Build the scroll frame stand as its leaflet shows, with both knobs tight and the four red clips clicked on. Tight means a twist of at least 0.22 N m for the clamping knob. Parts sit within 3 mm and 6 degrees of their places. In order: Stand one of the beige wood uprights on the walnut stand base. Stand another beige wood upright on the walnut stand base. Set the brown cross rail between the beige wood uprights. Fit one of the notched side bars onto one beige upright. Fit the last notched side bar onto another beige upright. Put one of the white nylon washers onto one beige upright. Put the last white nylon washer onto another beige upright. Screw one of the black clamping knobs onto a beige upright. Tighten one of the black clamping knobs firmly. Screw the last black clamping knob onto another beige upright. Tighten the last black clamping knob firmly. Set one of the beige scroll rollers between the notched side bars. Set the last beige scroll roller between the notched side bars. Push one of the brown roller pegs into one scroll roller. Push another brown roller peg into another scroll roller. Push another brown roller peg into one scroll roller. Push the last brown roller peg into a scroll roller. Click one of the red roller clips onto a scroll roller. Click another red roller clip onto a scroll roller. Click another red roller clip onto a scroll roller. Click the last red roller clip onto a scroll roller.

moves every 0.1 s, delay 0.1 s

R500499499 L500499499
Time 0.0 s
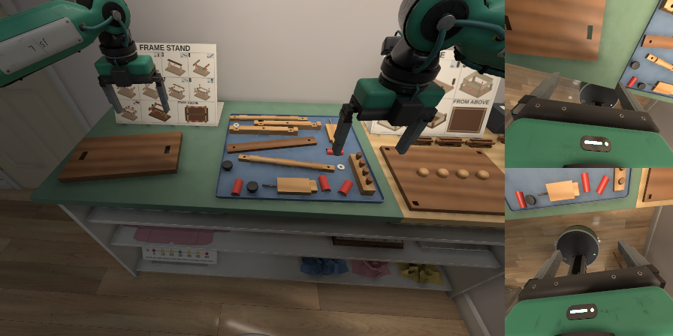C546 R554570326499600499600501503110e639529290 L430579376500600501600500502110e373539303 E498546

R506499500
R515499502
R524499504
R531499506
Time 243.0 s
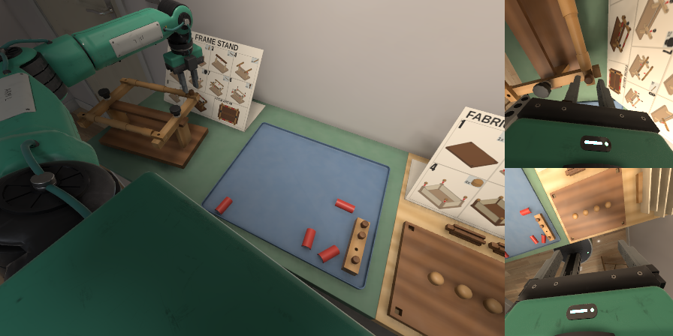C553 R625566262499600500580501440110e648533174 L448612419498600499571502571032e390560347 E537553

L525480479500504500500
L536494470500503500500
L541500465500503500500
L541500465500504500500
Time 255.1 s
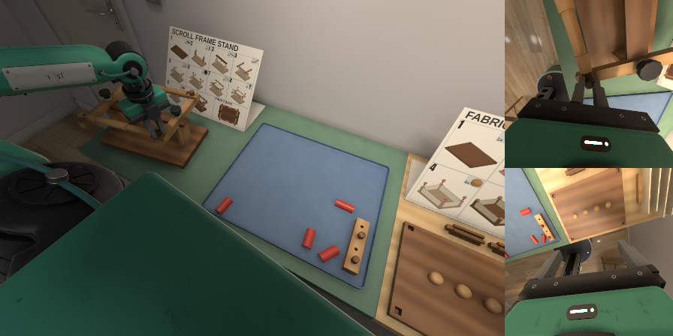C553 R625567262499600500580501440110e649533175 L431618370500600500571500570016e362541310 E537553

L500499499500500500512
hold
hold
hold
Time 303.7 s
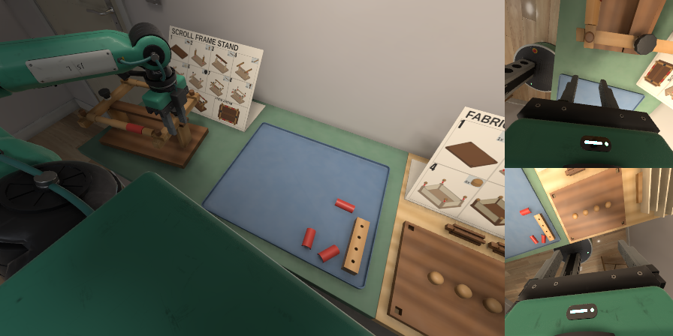C553 R625566262499600500580501440110e649533175 L452608365501600500539500592041e368549323 E537553

L550504484500502500500
L551505484e537518541
L550507485500502499500e540516538
L550508485e544516536
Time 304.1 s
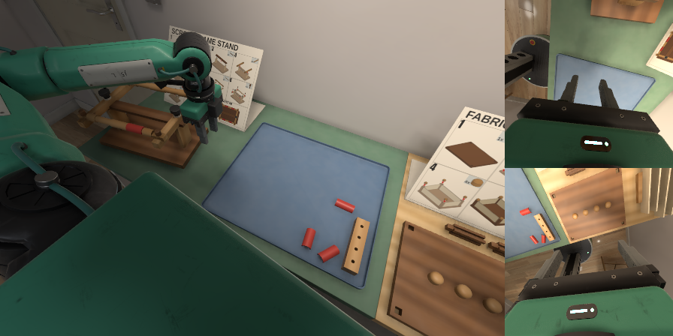C553 R625566262499600500580501440110e648533174 L474610358501600500541500591041e382557340 E537553

L549509485500502500500
L550509485
L550510484500501500500
L549510484500502500500
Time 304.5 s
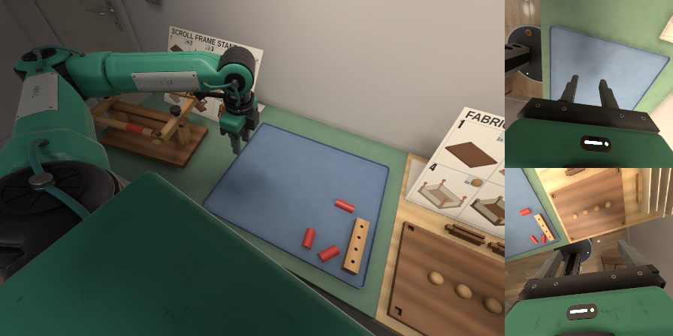C553 R625567262499600500580501440110e648533174 L496614352501600500543500590041e402565355 E537553

L549511485
L548513485501502499500
L548514485501502499500e553512512
L548515485500502500500
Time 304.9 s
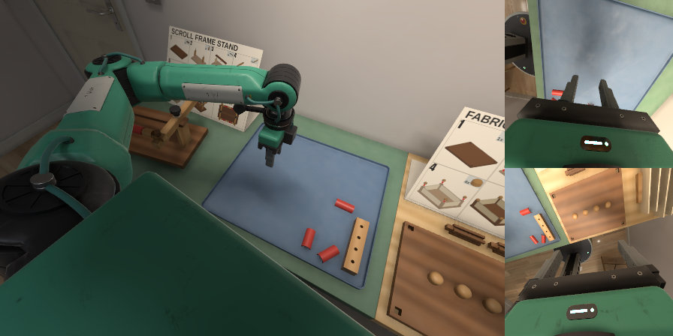C553 R625567262499600500580501440110e648533174 L517619345500600500546500589041e426572363 E537553

L548516486500502500500
L547517486
L546517485500502499500
L546517485
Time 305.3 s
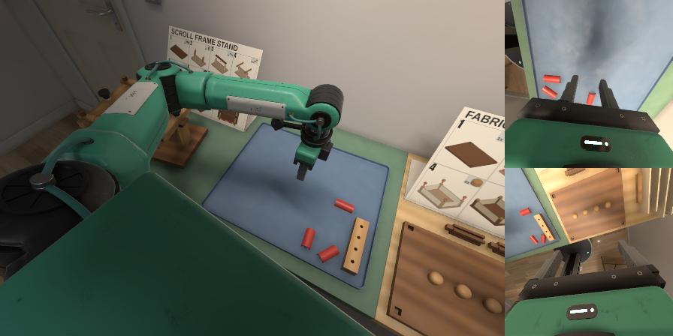C553 R625567262499600500580501440110e648533174 L538627339500600500548500588041e449578366 E537553

L546517486501502499500
L546517486
L544518487500502500500
L537519489
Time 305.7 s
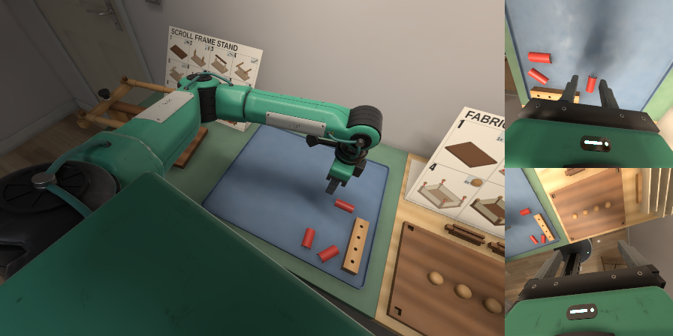C553 R625567262499600500580501440110e648533174 L559635333500600500550500587041e471583362 E537553

L527520492500501499500
L514519496
L505516499
L500509500
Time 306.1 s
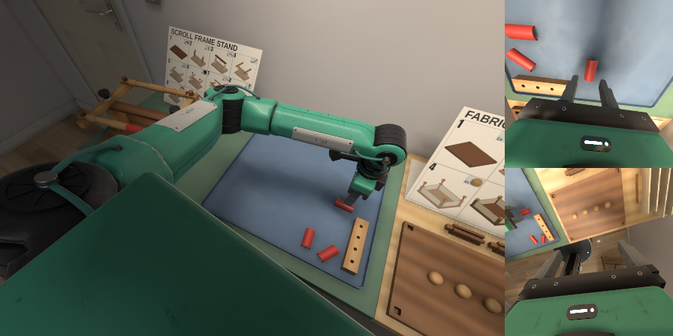C553 R624567262499600500580501440110e647533174 L572643329499600500552500586041e483587358 E537553

hold
hold
hold
hold
hold
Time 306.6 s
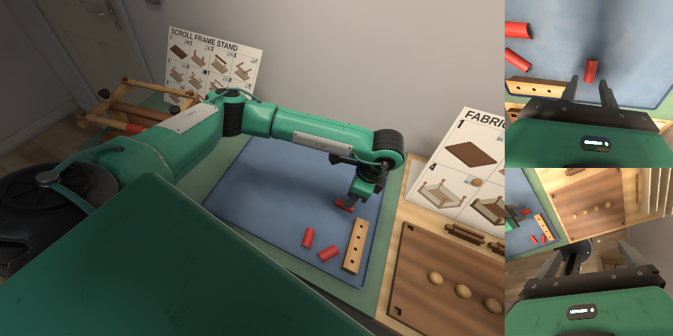C553 R624567262499600500580501440110e648533174 L572646329500600500552500586041e483588357 E537553

L498499501
hold
L498499500
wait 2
L498506501
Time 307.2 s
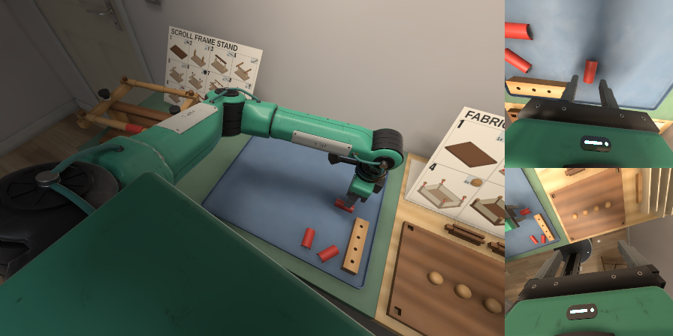C553 R625567262499600500580501440110e648533174 L572646329500600500552500586041e483588357 E537553

L498512502
L498516502
L499516501
L499516500
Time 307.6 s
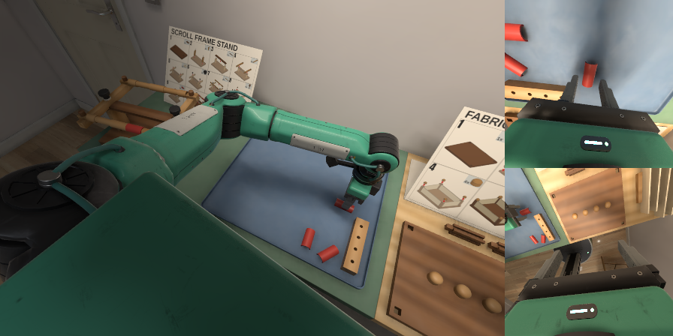C553 R625567262499600500580501440110e648533174 L572650330500600500552500586041e482590357 E537553

L499514500
L498510500
L498507499
hold
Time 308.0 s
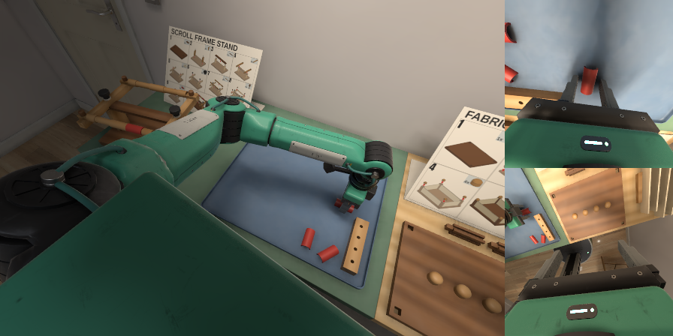C553 R624567262499600500580501440110e648533174 L572657330500600500552500586041e482593355 E537553

hold
L499499500
hold
L499499500500500500460
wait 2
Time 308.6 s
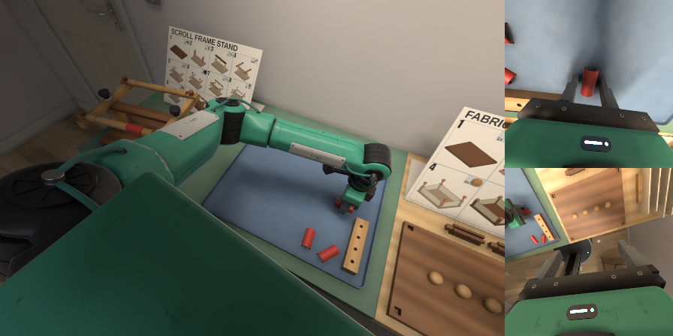C553 R625567262499600500580501440110e648533174 L572658330500600500552500586041e482593355 E537553

hold
hold
hold
L499488500
L498476500
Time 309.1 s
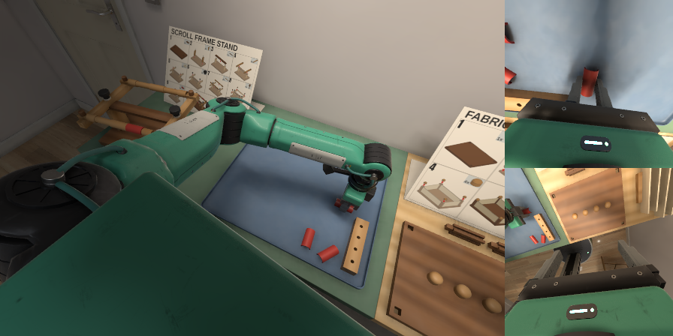C553 R625567262499600500580501440110e648533174 L572657330500600500552500586025e482593355 E537553

L495466502500499500500
L489462507500498500500
L476466515
L463473523500499501500
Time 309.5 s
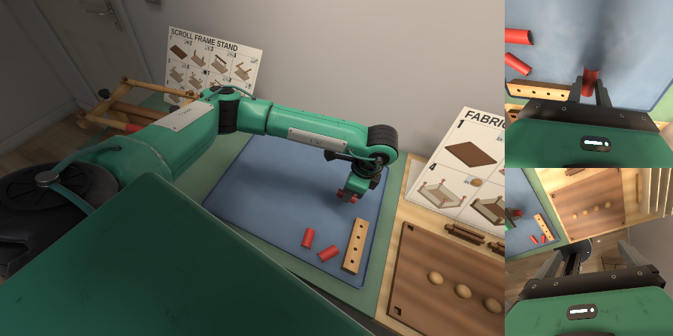C553 R624567262499600500580501440110e648533174 L569643332500600500550500586025e480587358 E537553

L457477527500498501500
L456478528500498500500
L456479528500498500500
L457478527
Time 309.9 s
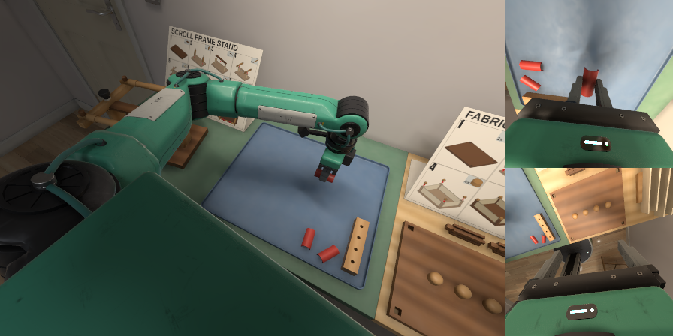C553 R625567262499600500580501440110e648533174 L551633344500600500548499588025e462581364 E537553

L457478527500498501500
L457478528
L456480528500498501500
L456481527
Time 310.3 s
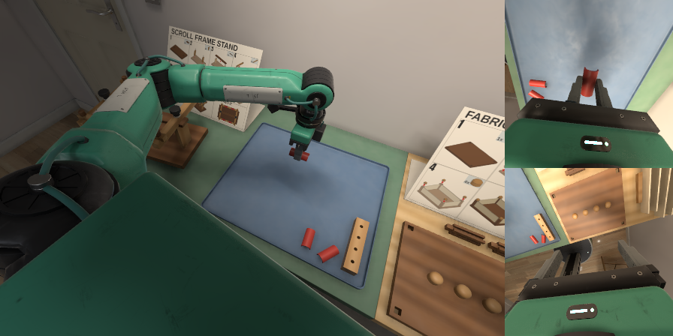C553 R625567262499600500580501440110e648533174 L532624356500600501546500589025e442575366 E537553

L456482528500498500500
L456483528
L455484528500498501500
L455486528
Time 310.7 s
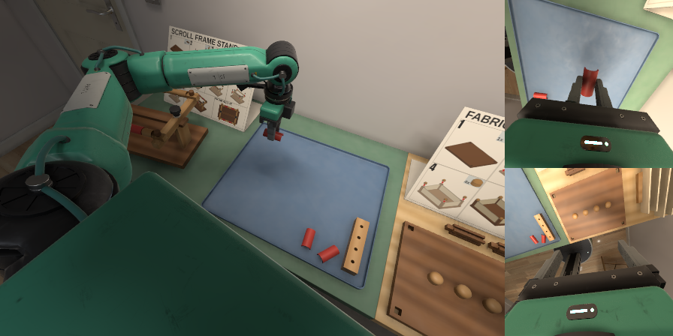C553 R625567262499600500580501440110e648533174 L513616369500600501544500590025e423569363 E537553

L455487529500498500500
L455488529
L455488528500498500500
L455488528500498501500
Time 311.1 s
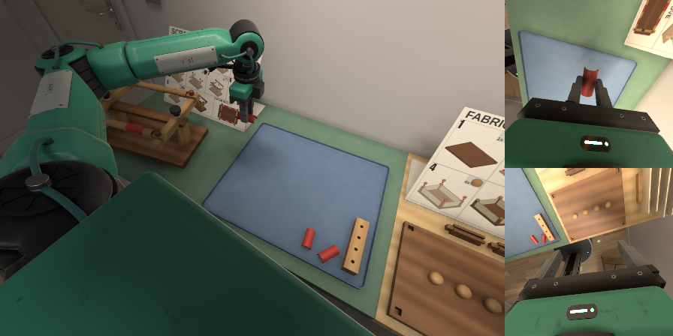C553 R625567262499600500580501440110e648533174 L494611382500600500542500591025e407564357 E537553

L454490528
L454491529500499501500
L454493529500498500500
L454495529500498500500e483492488
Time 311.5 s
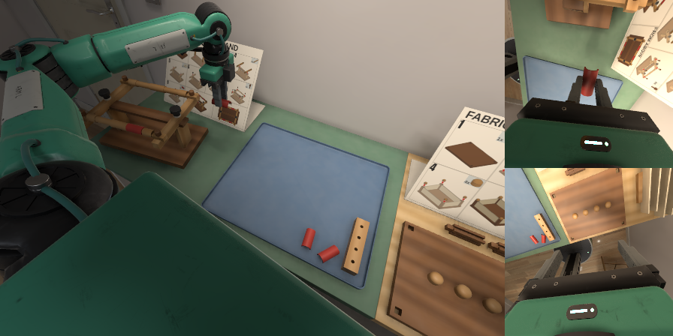C553 R625567262499600500580501440110e648533174 L474607395499600500540501592025e395560350 E537553

L454496529501498500500e485491489
L454496529501498501500
L454497529
L455497528500499500500
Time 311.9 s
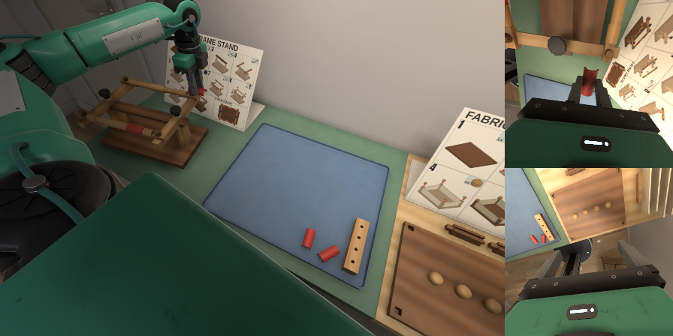C553 R625567262499600500580501440110e648533174 L455606408499600500537501593025e388557345 E537553

L455497528501498500500
L456498528501498501500
L462502524
L470506518501499501500
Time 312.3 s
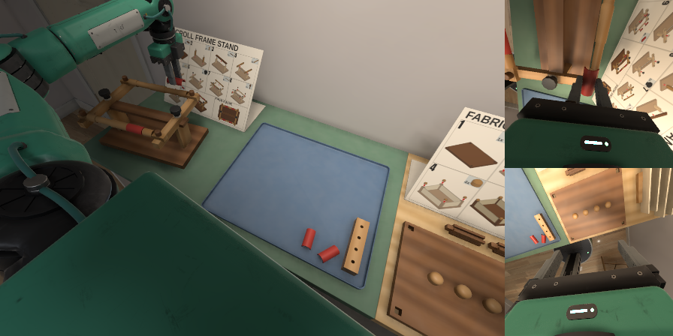C553 R625567262499600500580501440110e649533174 L435606421499600500535501594025e385557343 E537553

L482511511501499500500
L493514504500499500500
L499509500
hold
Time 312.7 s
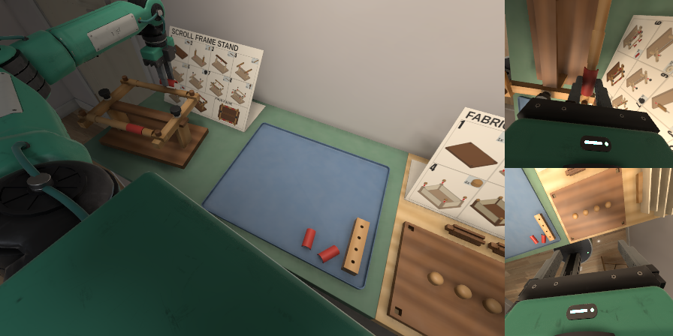C553 R625567262499600500580501440110e649533174 L429611425498600500533501594025e386557343 E537553

hold
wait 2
L501498498
L502498497
hold
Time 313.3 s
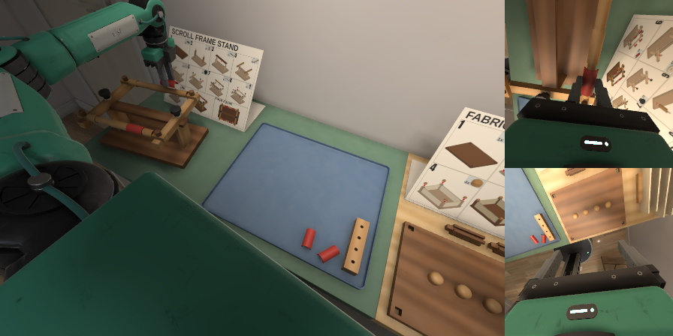C553 R625567262499600500580501440110e649533174 L429611425498600500534501594025e386558343 E537553

hold
hold
L499504500501500501500
L498510501
L499510501
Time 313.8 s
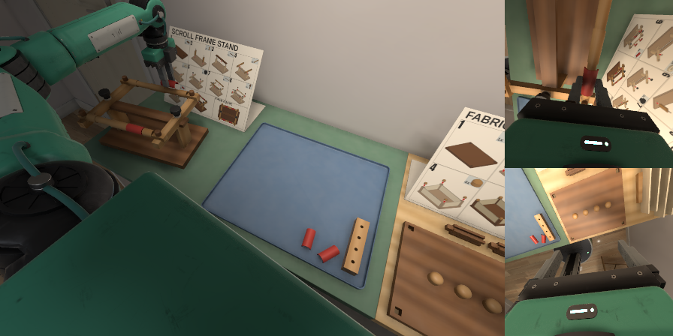C553 R625567262499600500580501440110e649533174 L429612425498600500533500594025e385558343 E537553

L499508500
L500507499
L500506499
L500506499
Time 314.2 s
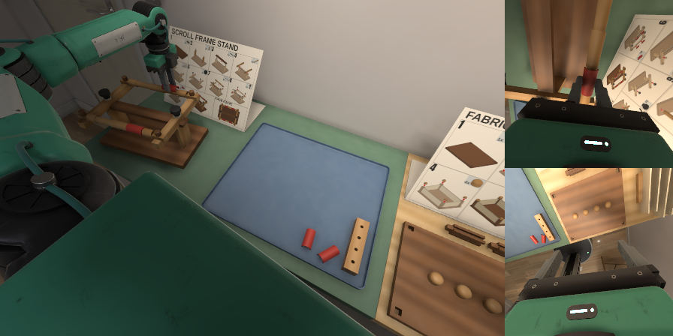C553 R625567262499600500580501440110e649533174 L429616426498600501533500594025e386558343 E537553

L500505499
L500504498
L500504498500500500500
hold
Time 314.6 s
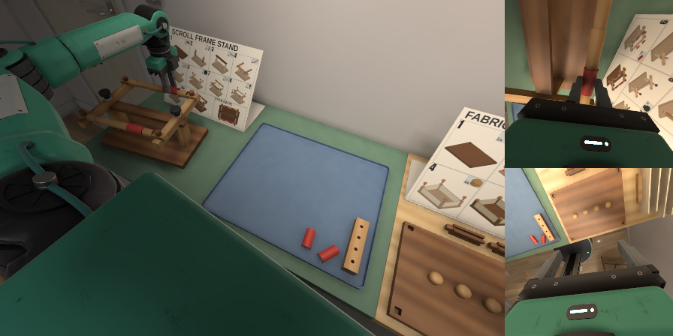C553 R625567262499600500580501440110e648533174 L429618427497600502534500594025e386559343 E537553

hold
L499499498
L499497498
L499496499
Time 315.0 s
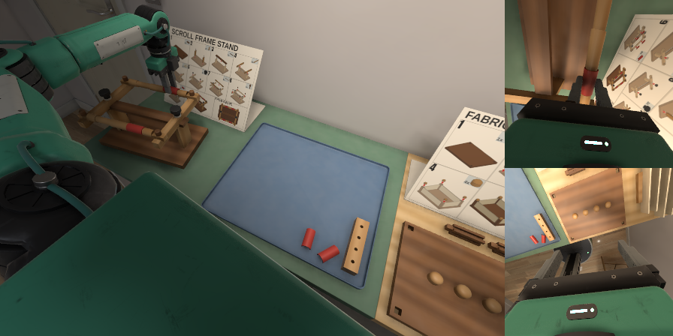C553 R625567262499600500580501440110e648533174 L429618426497600502534499594025e386559343 E537553

L498497499
hold
L500500498
L500501499
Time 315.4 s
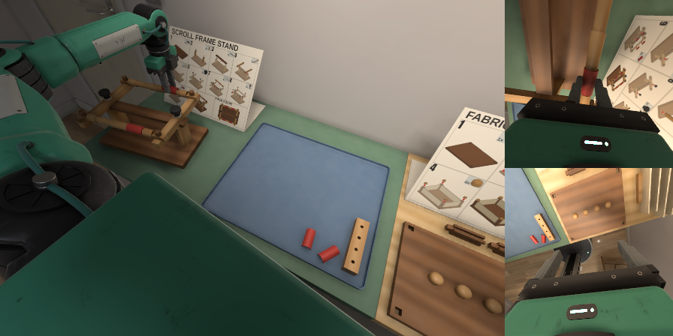C553 R625567262499600500580501440110e649533174 L428618426497600501534500594025e386559343 E537553

L500502499
L500502498
L500503498
hold
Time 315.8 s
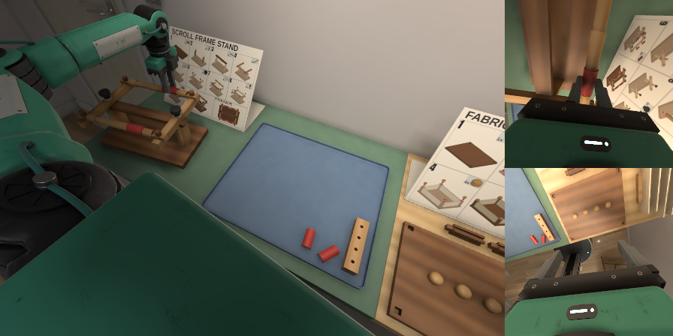C553 R625567262499600500580501440110e648533174 L428618426497600502534499594025e386559343 E537553

hold
L500500498
L500497498
L502497498
L503497498
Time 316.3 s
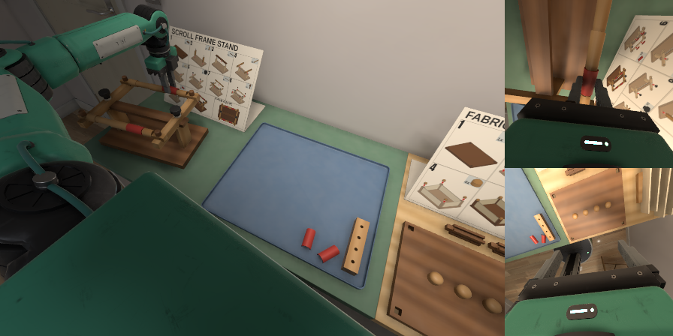C553 R625567262499600500580501440110e649533174 L428618426497600501534500594025e386559343 E537553

hold
L501499498
L500501498
L500502499
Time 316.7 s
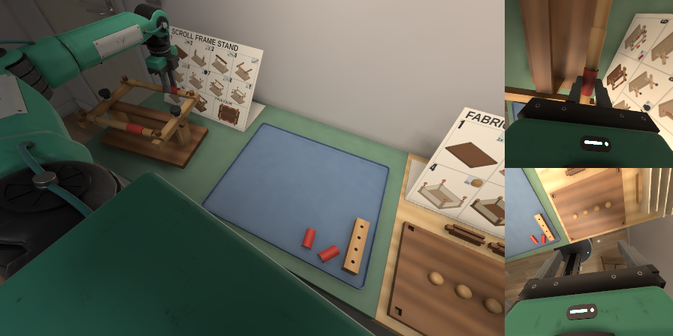C553 R625567262499600500580501440110e648533174 L429618426497600501534500594025e386559343 E537553

L500502499
L500502499
hold
L500501498
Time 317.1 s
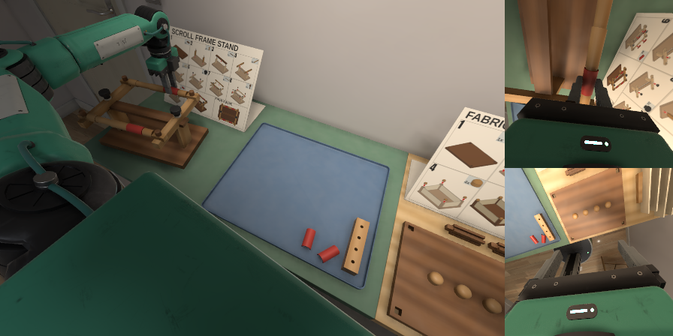C553 R625567262499600500580501440110e648533174 L429619426498600501533500594025e386559343 E537553

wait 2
L500498498
L499495499
L497495500
L496497500
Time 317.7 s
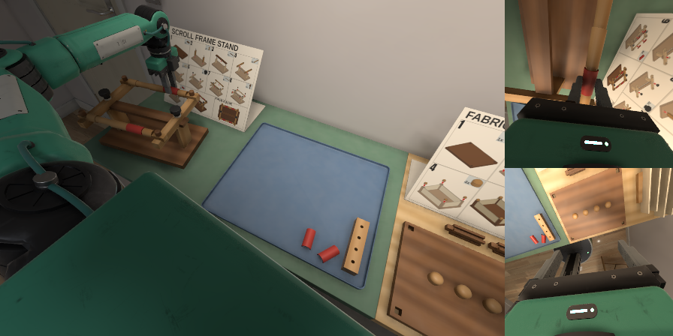C553 R625567262499600500580501440110e649533174 L429618426497600501534500594025e386559343 E537553

hold
L499500499
L500501499
L500502499
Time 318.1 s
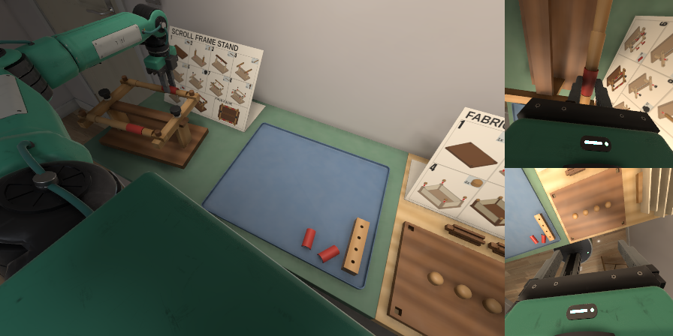C553 R625567262499600500580501440110e649533174 L428618426497600501534500594025e386559343 E537553

L500502498
L500503498
hold
hold
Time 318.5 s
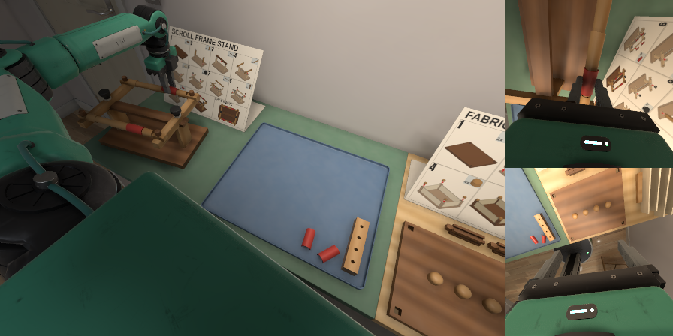C553 R625567262499600500580501440110e648533174 L428618427497600502534499594025e386559343 E537553

L500500498
L500497498
L503497497
L506497497
L505498497
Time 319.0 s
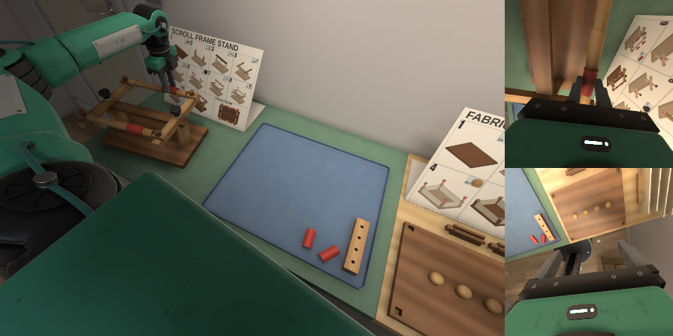C553 R625567262499600500580501440110e649533174 L429618426497600501534500594025e386559343 E537553

L502499498
L500501499
L500502499
L500502498
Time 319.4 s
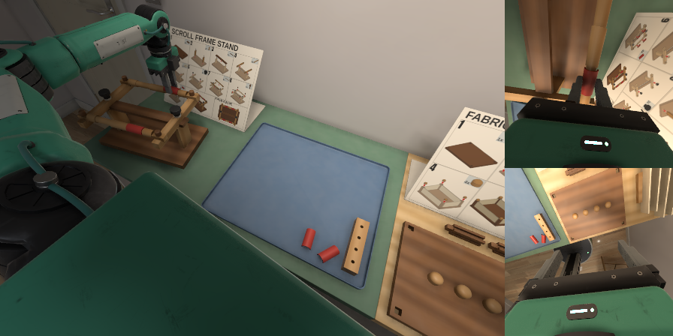C553 R625567262499600500580501440110e649533174 L429618426497600501533500594025e386559343 E537553

L500502498
L500503498
hold
hold
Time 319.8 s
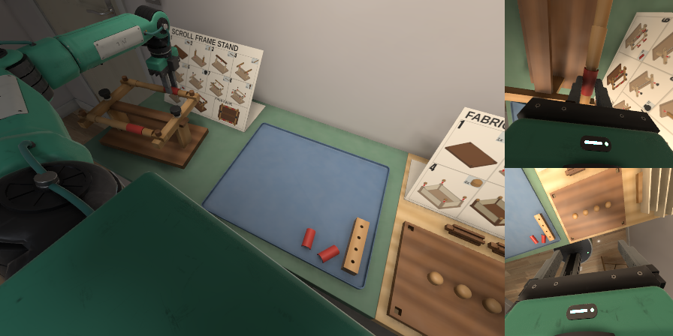C553 R625567262499600500580501440110e648533174 L429618426498600501533499594025e386559343 E537553

L499504498
L499506499
L499508499
L499509498
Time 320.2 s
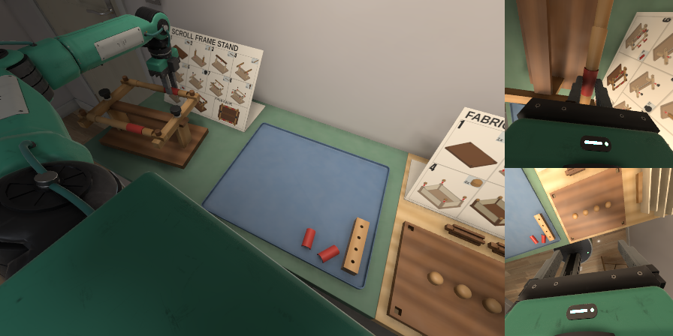C553 R625567262499600500580501440110e648533174 L429619426498600501533499594025e386559343 E537553

L499511498
L499513497
hold
hold
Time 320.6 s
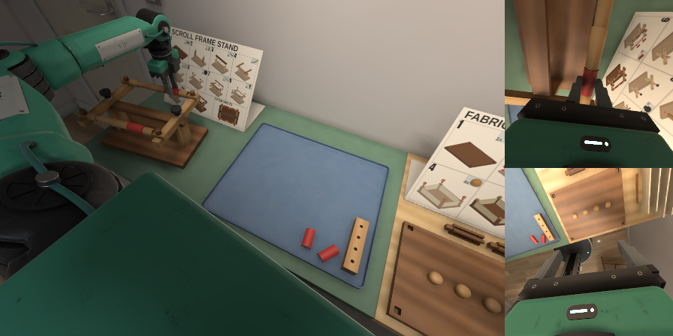C553 R625567262499600500580501440110e648533175 L429620427498600503533498594025e386560344 E537553

L498508496
L498504496
L498501496
L498499496
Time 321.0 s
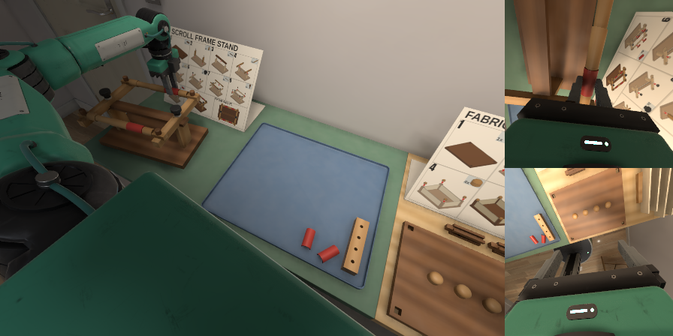C553 R625567262499600500580501440110e648533174 L429620427498600502533499594025e386559343 E537553

L498498496
L499498497499501501512
hold
hold
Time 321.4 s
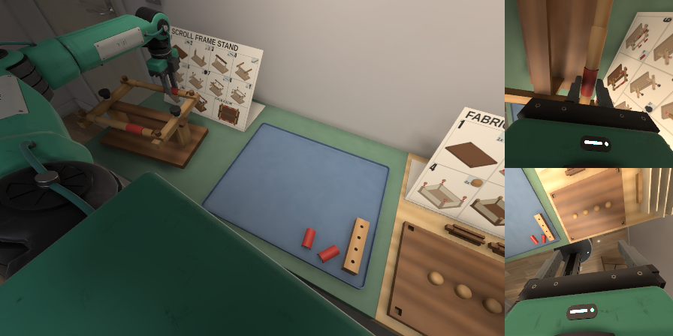C553 R625567262499600500580501440110e648533174 L429619426498600501534500594037e386559343 E537553

L500499499500500500500
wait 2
L500487498
L501475497500498500504
L506469492500494500500
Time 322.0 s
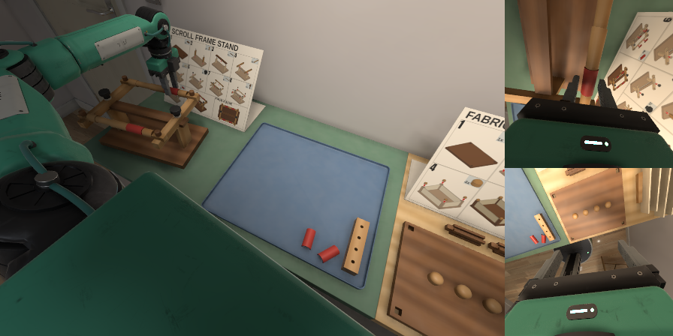C553 R625567262499600500580501440110e649533174 L429618426497600501534500594037e386559343 E537553

L514470484500490500500
L524481473500488500500
L533494463500487500500
L537501459500487500500
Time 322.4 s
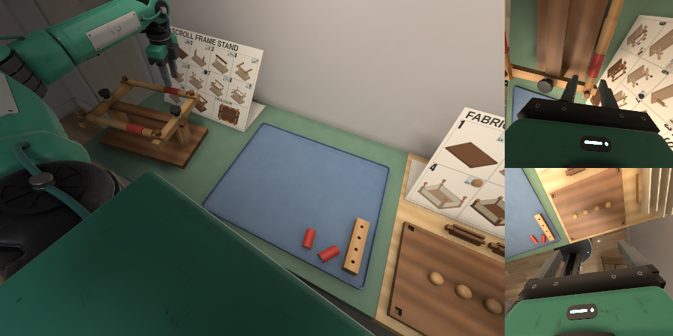C553 R625567262499600500580501440110e649533174 L435607419497600501521500598041e384557342 E537553

L538501458500487499500
L538501458500487499500
L538501458500487499500e502499503
L538502458500487499500e506499506
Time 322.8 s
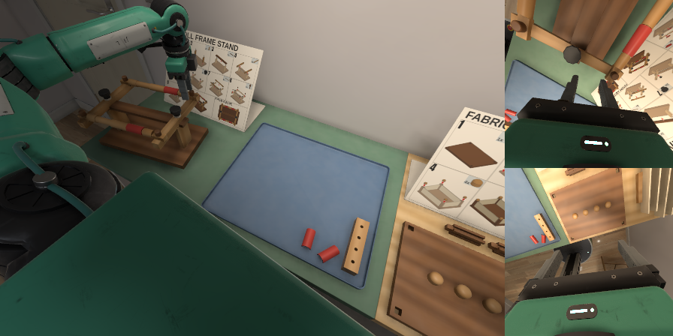C553 R625567262499600500580501440110e648533174 L451607402498600501502499600041e382557340 E537553

L538503458499487500500
L538505458499487500500
L538506458500487499500
L537507458500487499500
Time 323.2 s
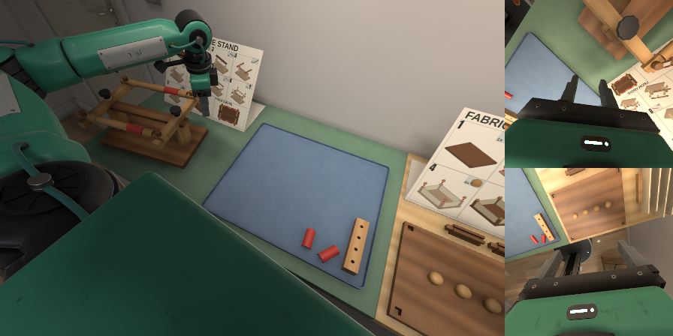C553 R625567262499600500580501440110e648533174 L468609384498600500482499598041e385558343 E537553

L537508459500487499500
L537510459500487499500e525508518
L537510459500487500500
L537510460500487500500
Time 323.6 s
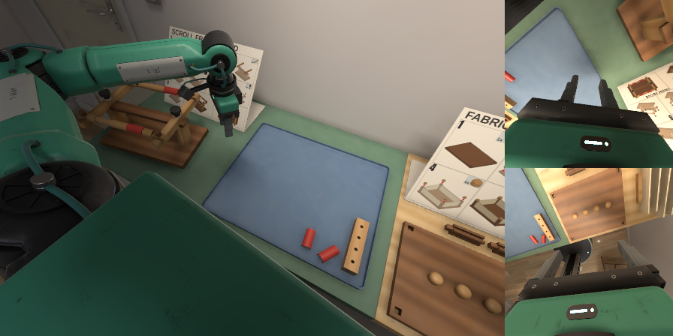C553 R625567262499600500580501440110e648533174 L484613366499600500463499593041e393561349 E537553

L536512460500487499500
L535514459500487499500
L535514460500487499500
L536515461500487499500e545519516
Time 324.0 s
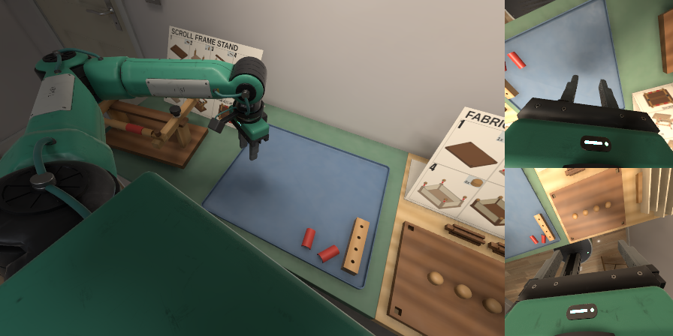C553 R625567262499600500580501440110e648533174 L500618349499600500445499584041e407567357 E537553

L536517460500486500500e548519515
L535518461500487500500e551522511
L534519461500487499500e550523507
L534519461500487499500
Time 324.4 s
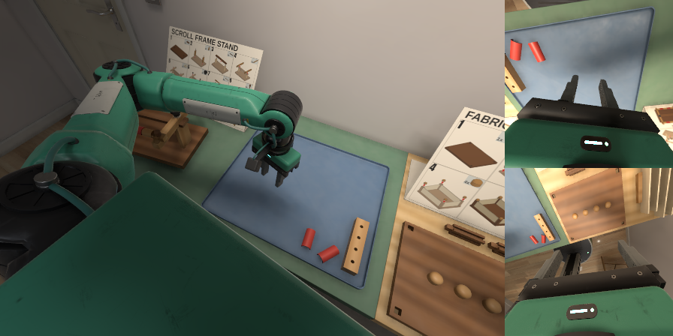C553 R625567262499600500580501440110e648533174 L515626332499600500430499571041e428576363 E537553

L534518461500487499500
L534518462500487499500
L533519463500487500500
L528520469501489500500
